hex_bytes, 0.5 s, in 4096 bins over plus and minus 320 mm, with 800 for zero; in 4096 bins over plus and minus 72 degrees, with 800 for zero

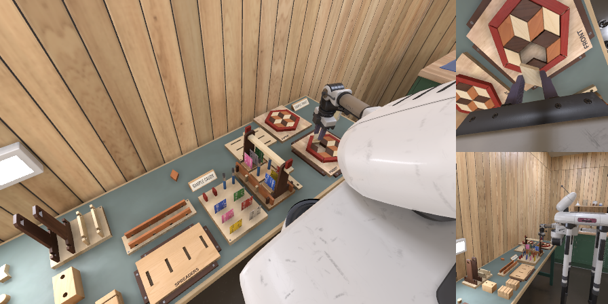R 397 695 765, 0 100 0, 15 0 -99, 33. Base. Camera 809, -3 72 69, 100 4 0

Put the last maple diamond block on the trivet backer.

87C8848E27FE7FB84CCA5800800800
